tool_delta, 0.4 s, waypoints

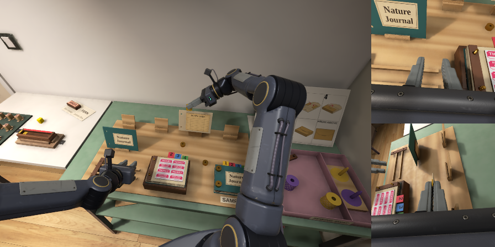R 19 506 611, -82 56 -6, 14 30 94, 2. L -223 613 380, 11 61 78, 99 0 -14, 29. Base. Camera 713, 0 71 70, 100 0 0

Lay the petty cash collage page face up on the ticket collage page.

R494428542532500543498 L469340513498500501500 B500500500
